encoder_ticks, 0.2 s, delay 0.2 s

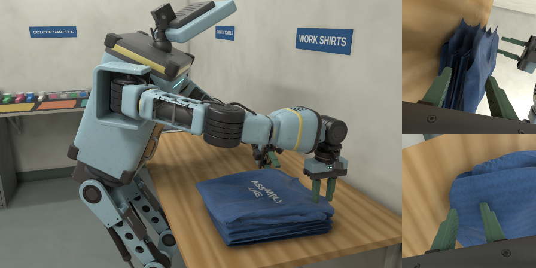R joints 108 32 -91 61 -93 82 -82, 637 -275 95, 1 1 -100, -93 -37 -2, 33. L joints 67 31 -69 98 -107 21 -114, 515 -39 70, 35 -87 -34, 14 -31 94, 50. Torso joints 426. Base. Camera 417 -1240 588, -13 94 -30, 99 14 -1
3273,2409,1009,2743,995,2981,1113,33,2813,2395,1264,3163,830,2283,753,50,426,0,0,2048

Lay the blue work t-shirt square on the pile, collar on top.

3266,2406,1008,2736,992,2972,1109,33,2817,2368,1264,3140,815,2287,763,50,426,0,0,2048
